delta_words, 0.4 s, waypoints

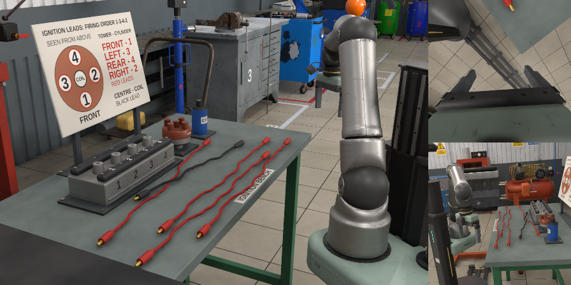R 398 465 1580, 0 100 0, -46 0 89, 110. Base. Camera 1397, 0 35 94, 100 0 0

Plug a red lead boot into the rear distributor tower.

R down 49 B500500500
